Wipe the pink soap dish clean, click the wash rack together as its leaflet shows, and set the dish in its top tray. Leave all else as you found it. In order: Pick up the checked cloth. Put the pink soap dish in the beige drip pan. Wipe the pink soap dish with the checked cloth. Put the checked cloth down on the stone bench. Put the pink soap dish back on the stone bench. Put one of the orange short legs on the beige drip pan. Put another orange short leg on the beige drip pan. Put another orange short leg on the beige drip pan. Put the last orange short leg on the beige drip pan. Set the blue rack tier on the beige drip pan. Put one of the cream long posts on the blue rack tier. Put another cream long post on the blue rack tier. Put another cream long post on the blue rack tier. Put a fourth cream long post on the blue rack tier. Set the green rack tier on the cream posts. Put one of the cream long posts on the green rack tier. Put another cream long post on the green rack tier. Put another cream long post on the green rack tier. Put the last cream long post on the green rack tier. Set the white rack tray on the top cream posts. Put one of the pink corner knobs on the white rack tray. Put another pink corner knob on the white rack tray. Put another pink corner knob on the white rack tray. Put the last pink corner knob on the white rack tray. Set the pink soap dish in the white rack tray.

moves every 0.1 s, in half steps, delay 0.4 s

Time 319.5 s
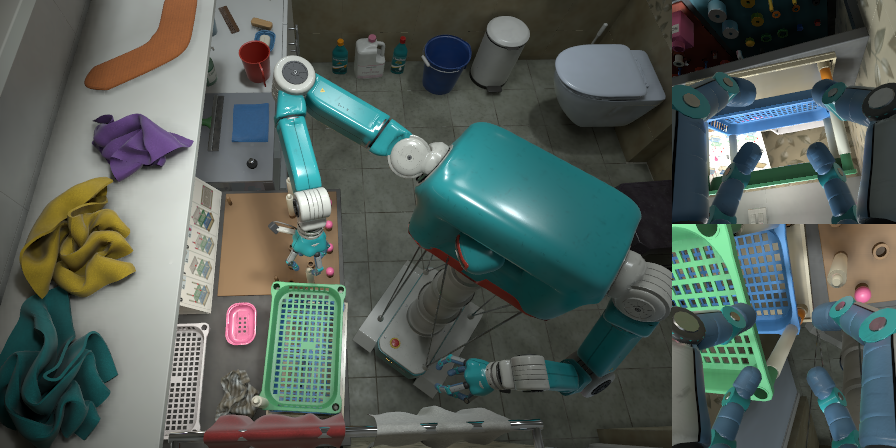C565 R488760344493597475584519551050t500468623i532500623m500532623r468500623e481690427 L574782275436577501540534415050t500532623i532500623m500468623r468500623e664785279

R500536498
hold
hold
hold
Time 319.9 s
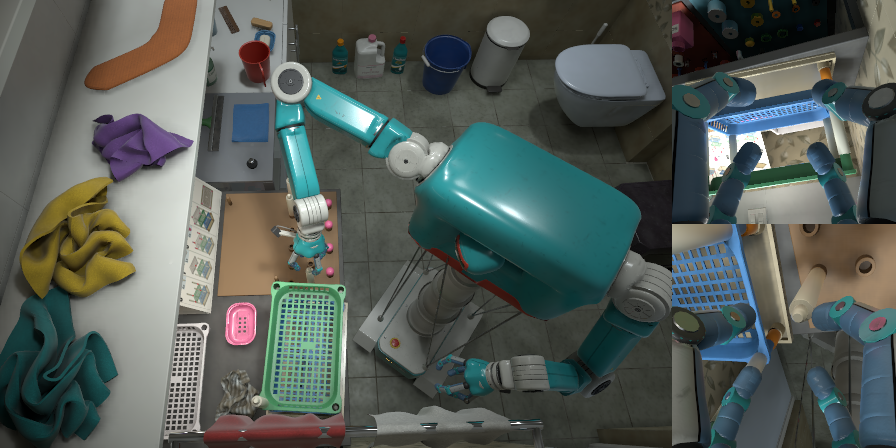C565 R487780351495597475584517551050t500468623i532500623m500532623r468500623e479697427 L574782274436577501540534415050t500532623i532500623m500468623r468500623e664785279

hold
hold
R500496500
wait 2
R502518500t500503500i497500500m500497500r503500500
R504542499t500512500i489500500m500489500r511500500
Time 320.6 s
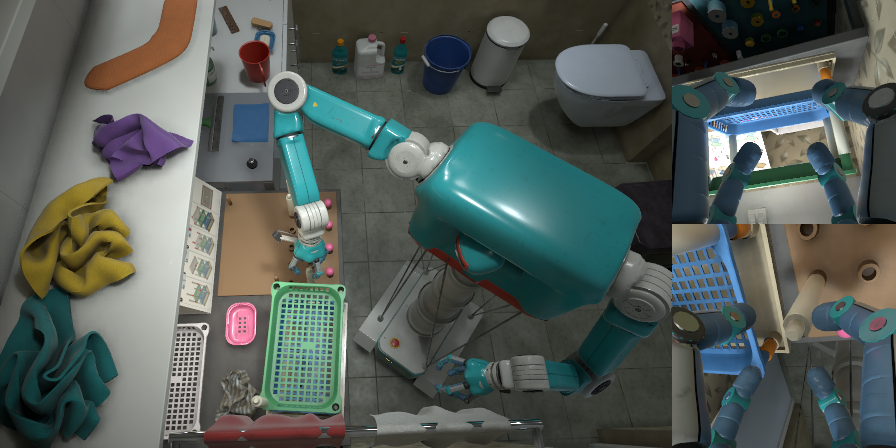C565 R487787350495597475584518551050t500468623i532500623m500532623r468500623e478700426 L574782274436577501540534415050t500532623i532500623m500468623r468500623e664785279

R504564499t500512500i489500500r512500500
R502574500t500512500i488500500m500489500r512500500e488552482
R500562500i488500500m500488500r511500500e490540484
R500540500t500505500i495500500m500495500r505500500
R502520502t500505500i494500500m500495500r505500500
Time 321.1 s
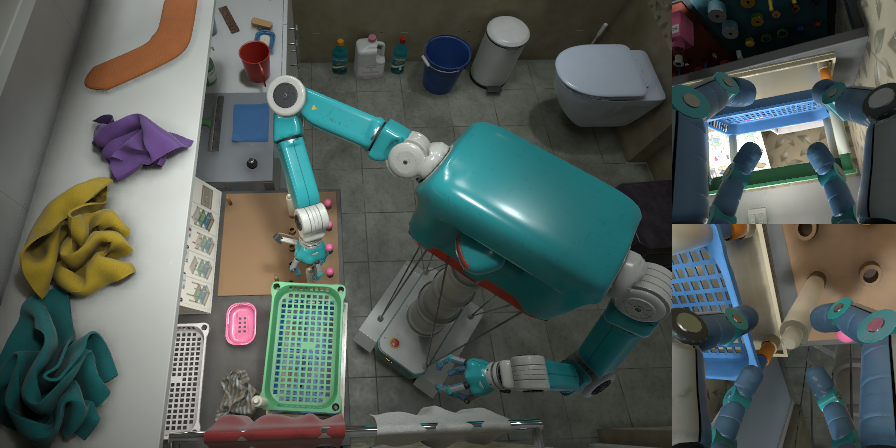C565 R488791350495597475584518551044t500472623i529500623m500529623r471500623e477704424 L574782274436577501540534415050t500532623i532500623m500468623r468500623e664785279

R502506502t500503499i496500498m500497499r504500498
Rt500506496i489500494m500490495r511500494
Rt500510494i484500491m500484491r517500491
Rt500511494i483500491m500483491r517500491
